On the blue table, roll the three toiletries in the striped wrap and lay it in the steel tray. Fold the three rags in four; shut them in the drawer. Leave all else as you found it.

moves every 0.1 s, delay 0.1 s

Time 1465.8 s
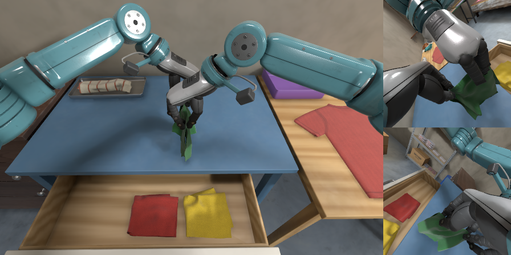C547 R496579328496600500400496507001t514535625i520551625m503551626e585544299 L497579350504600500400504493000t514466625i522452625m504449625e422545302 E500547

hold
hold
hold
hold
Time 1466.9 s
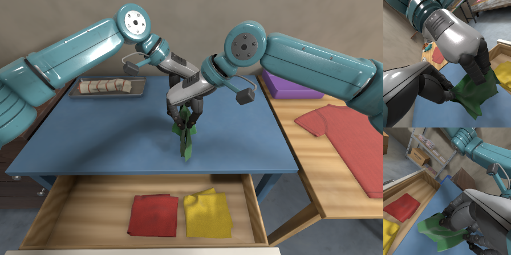C547 R496579328496600500400496507001t514535625i520551625m503551626e585544299 L497579350504600499400504493000t514466625i522452625m504449625e422545302 E500547

B500512500
B500523500
B500534500
B500544500
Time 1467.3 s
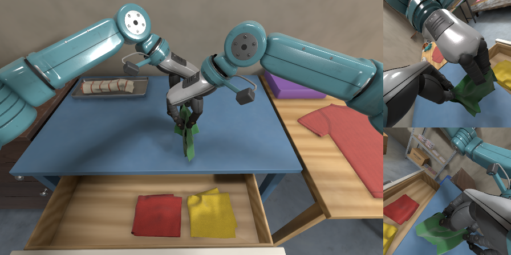C547 R496579328496600500400496507001t514535625i520551625m503551626e585544299 L497579350503600499400503493000t514466625i522452625m504449625e422545302 E500547

B500553500
B500559500
B500563499
B500565499
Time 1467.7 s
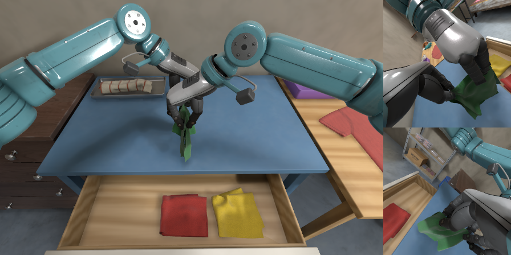C547 R496579328496600500400496507001t514535625i520551625m503551626e585544299 L497579350504600499400504493000t514466625i522452625m504449625e422545302 E500547

B500565500
B500563500
B500559500
B500553500
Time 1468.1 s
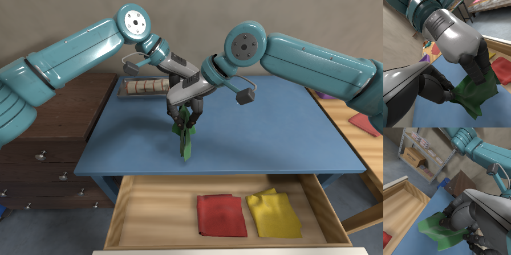C547 R496579328497600500400497507001t514535625i520551625m503551626e585544299 L497579350504600499400504493000t514466625i522452625m504449625e423545302 E500547

B500545500
B500535500
B500524500
B500513500
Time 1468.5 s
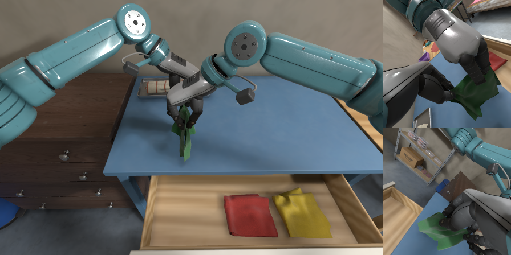C547 R496579328497600500400497507001t514535625i520551625m503551626e586543299 L497579350504600499400504493000t514466625i522452625m504449625e423545302 E500547

hold
hold
hold
hold
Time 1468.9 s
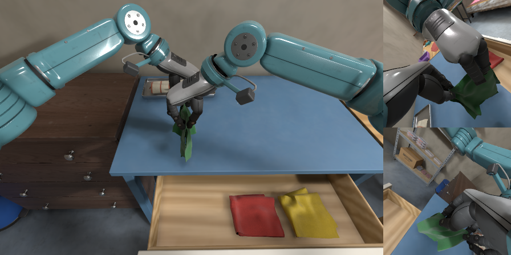C547 R496579328496600500400496507001t514535625i520551625m503551626e585543299 L497579350504600499400504493000t514466625i522452625m504449625e422545302 E500547

hold
hold
hold
hold
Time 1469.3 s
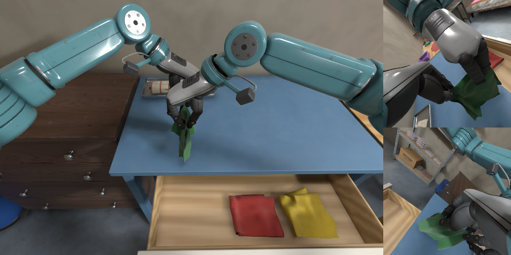C547 R496579328496600500400496507001t514535625i520551625m503551626e585544299 L497579350504600499400504493000t514466625i522452625m504449625e422545302 E500547

hold
hold
R497500496 L497500496
R494500491 L494501490
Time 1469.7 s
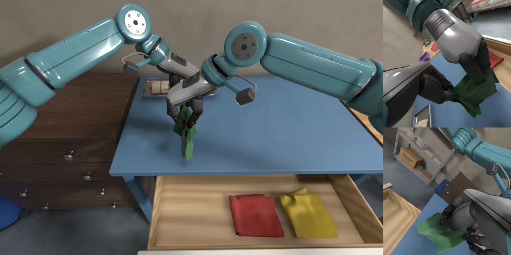C547 R496579328496600500400496507001t514535625i520551625m503551626e585544299 L497579350504600499400504493000t514466625i522452625m504449625e422545302 E500547

R491500485 L491501485
R489501481 L489500481
R488501479 L488500480
R487500479 L487501479
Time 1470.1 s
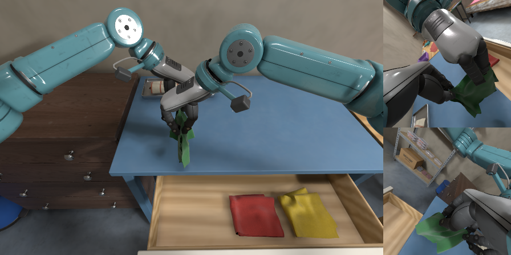C547 R492579323497600500400497507001t514535625i520551625m503551626e584543299 L494579344504600500400504493000t514466625i522452625m504449625e415546300 E500547

R487500479 L488501479
R488501479 L488501479
R488501479 L488501480
R488501480 L487501480500500500500
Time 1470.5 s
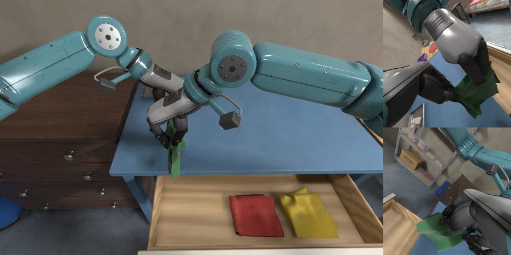C547 R487580314496600500400496507001t514535625i520551625m503551626e582543300 L488579335504600500400504493000t514466625i522452625m504449625e406547296 E500547

R487501479e492495503 L487501480e480498488
R487501479 L487501479
R488500480 L488500479
R488501479 L488501479
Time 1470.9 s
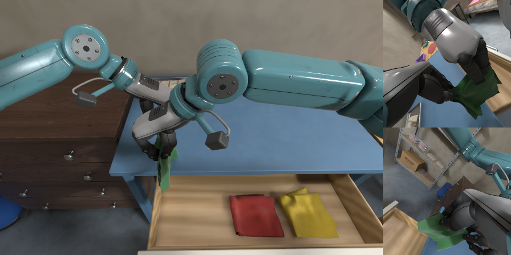C547 R481580305496600500400496507001t514535625i520551625m503551626e579542301 L483580326504600500400504493000t514466625i522452625m504449625e398547291 E500547

R488501479 L488501480
R487501480 L487501480
R487501480 L487501480
R487502481 L487502481
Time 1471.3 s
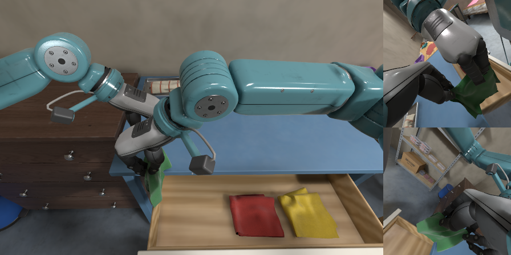C547 R476580296496600500400496507001t514535625i520551625m503551626e573541302 L478580318504600500400504493000t514466625i522452625m504449625e390548285 E500547

R486505484 L486505484
R484508488 L484509488
R482511491 L482512491
R481513493 L481513493
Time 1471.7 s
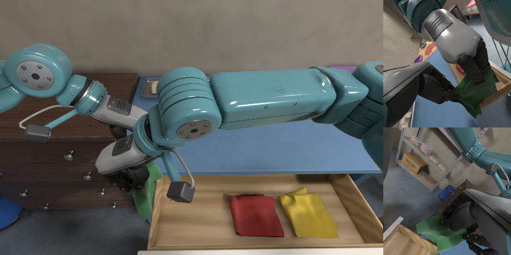C547 R470582289497600500400497507001t514535625i520551625m503551626e566542303 L471582311504600500400504493000t514466625i522452625m504449625e384549279 E500547

R481514494 L481513494
R481514494 L481514494
R482514494 L482514494
R484515495e484505499 L484515495
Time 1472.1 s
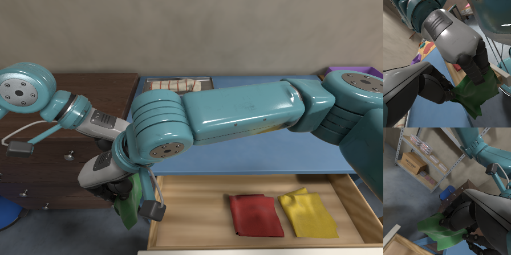C547 R462588287497600500400497507001t514535625i520551625m503551626e558545303 L463588308504600500400504493000t514466625i522452625m504449625e378550271 E500547

R489518497 L488518497e494501489
R493521498 L493521498e496502492
R496522499 L496523500
R498523499 L498524500
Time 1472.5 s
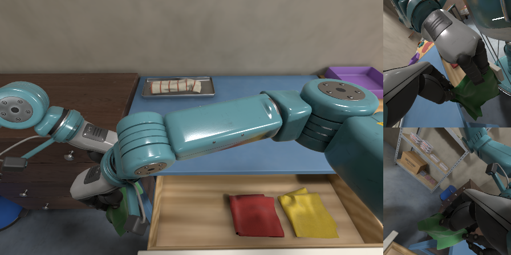C547 R457596285497600500400497507001t514535625i520551625m503551626e553549302 L458596306504600500400504493000t514466625i522452625m504449625e375551266 E500547

R499525500 L498524500
R498523500 L498522500
R499514500 L499514500
hold
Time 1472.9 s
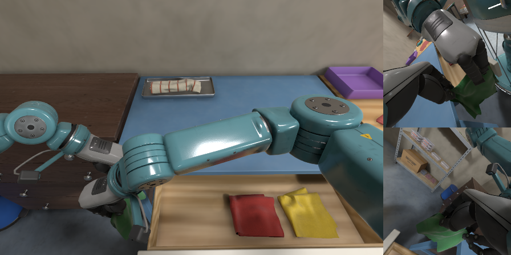C547 R456606285497600500400497507001t514535625i520551625m503551626e552555301 L457606306504600500400504493000t514466625i522452625m504449625e375554264 E500547

hold
hold
hold
L500500500
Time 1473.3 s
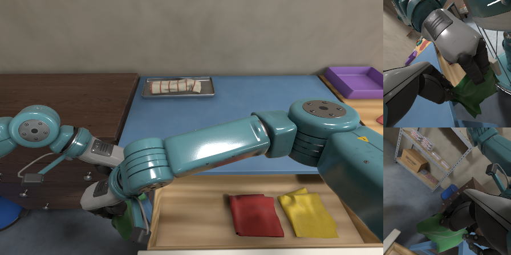C547 R456607285496600500400496507001t514535625i520551625m503551626e552556301 L457607307504600500400504493000t514466625i522452625m504449625e375555264 E500547

hold
R500502500 L500502500
R502509500 L502509500
R506514500 L506514500
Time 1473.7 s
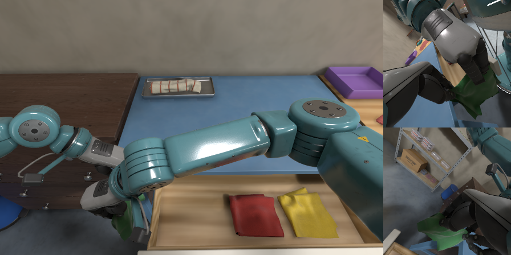C547 R456607285496600500400496507001t514535625i520551625m503551626e552556301 L457607307504600500400504493000t514466625i522452625m504449625e375555264 E500547

R513512500 L513512500
R519507500 L519507500
R523505500 L523505500
R524505500 L524505500
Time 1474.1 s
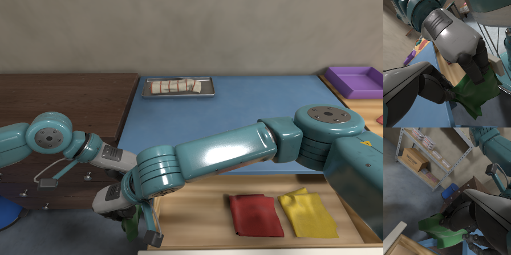C547 R461612285496600500400496507001t514535625i520551625m503551626e557559300 L462612306504600500400504493000t514466625i522452625m504449625e378558267 E500547

R524506500 L524505500501500500500
R523507500500500500500 L523506500e513506515
R522508500500500501500e524503497 L522508500e514506515
R522510500500500502500e526504495 L521510501
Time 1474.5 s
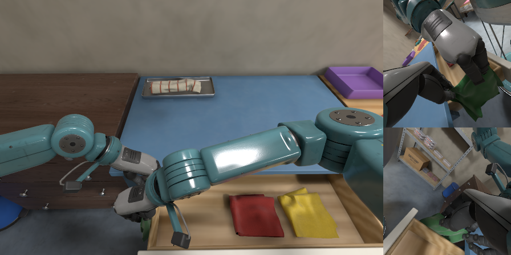C547 R471614285496600500400496507001t514535625i520551625m503551626e567560300 L472614306503600500400503493000t514466625i522452625m504449625e383562274 E500547

R522511500500500503500e527506493 L521511500
R521512500500500503500e526507492 L521512500
R520513500500500503500e525508491 L520513500
R520515500500500503500e524508489 L519514500
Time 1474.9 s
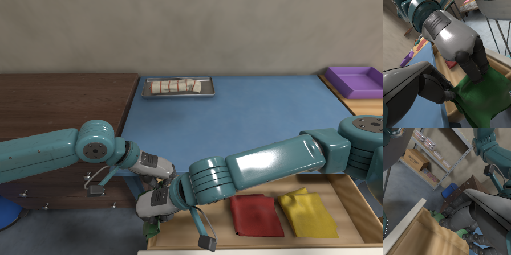C547 R480619285492600500401492507001t514535625i520551625m503551626e578563297 L481619306503600501400503493000t514466625i522452625m504449625e390565279 E500547

R520516500500500503500e523508488 L519515500
R519516500501500503500e522507488 L518516500
R518516500500500502500 L517516500
R518516500500500502500 L518515500
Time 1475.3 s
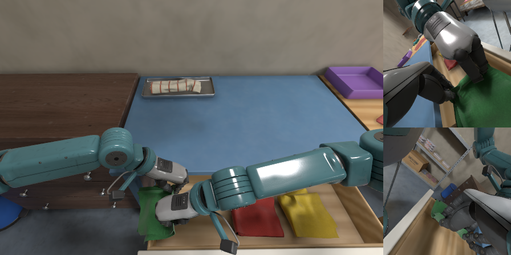C547 R488625285487599501401487507001t514535625i520551625m503551626e588566292 L489625306503600500400503493000t514466625i522452625m504449625e397570282 E500547

R519515500 L519515500
R520515500 L519515500
R520515500 L519515500
R519515500500500501500 L519514500
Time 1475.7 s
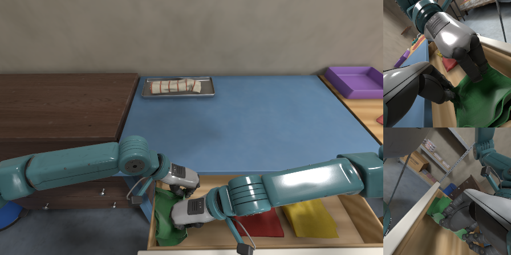C547 R496632285485599501401485507001t514535625i520551625m503551626e596568287 L497632306503600500400503493000t514466625i522452625m504449625e404575284 E500547

R519514500 L520513500
R520513501 L520513500
R521513501500500499500 L520513500
R521512500500500498500 L520512500
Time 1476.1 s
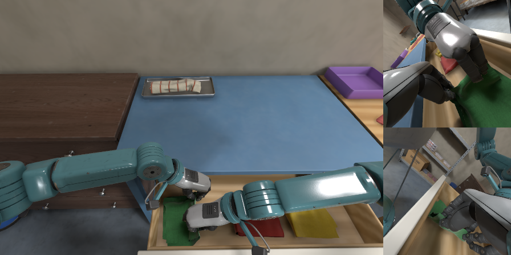C547 R504638285484599501401484507001t514535625i520551625m503551626e602567283 L506638306503600500400503493000t514466625i522452625m504449625e412580286 E500547

R520512500500500498500 L521512500
R519511500500500498500 L520512500
R516510500 L516510500
R511507500 L511506500
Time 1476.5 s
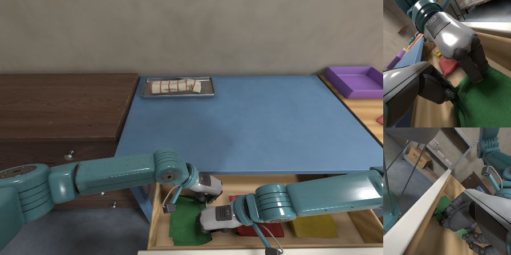C547 R513643285487599501401487507001t514535625i520551625m503551626e607566280 L514643306503600500400503493000t514466625i522452625m504449625e421583286 E500547

R506503500 L505503500
R502501500 L502501500
hold
hold
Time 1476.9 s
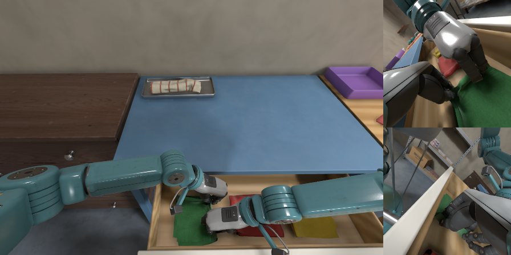C547 R516645285487599501401487507001t514535625i520551625m503551626e608565279 L517645306504600501400504493001t514466625i522452625m504449625e424584287 E500547

hold
Ri500489496m501495497
Rt502510496i500496498m501500498 Lt502488496i499503498m500500499
Rt501500499i500508501m501509500 Lt501499499i500489502m500491500
Rt501494500i500516501m500513500 Lt501505500i500484501m500487500
Rt500492500i500514499m500513500 Lt501508500i499482501m500488500
Ri500508499m500507500 Li499491499
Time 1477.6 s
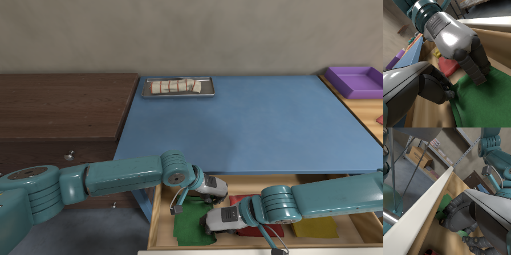C547 R516645285487599501401487507009t515535624i521558626m504559625e608565279 L517645306504600501400504493008t515465624i522443626m504441625e424584286 E500547

Rt500497500m500502500 Lt500503500i500497499
hold
R501500500
L501500500m500501500
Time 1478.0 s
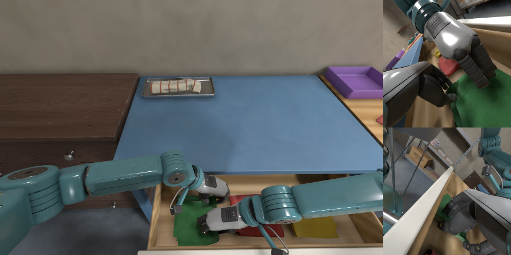C547 R516645285487599501401487507022t515528624i521566625m504566625e608565279 L517645306504600501400504493023t515472624i521434625m504434625e424584287 E500547

R502499500 L502500500
L502500500
R502500500 L502499500
R502500500 L502499500
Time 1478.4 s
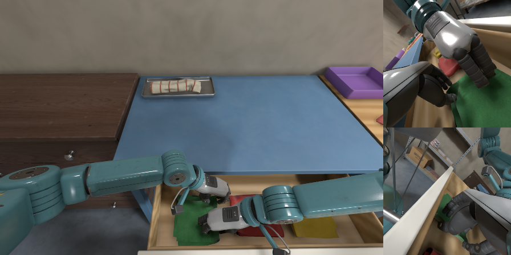C547 R517645285487599501401487507022t515528624i521566625m504565625e609564279 L518645306504600501400504493022t515472624i521434625m504435625e424584287 E500547

hold
R501500500 L501500500
L501500500
hold
hold
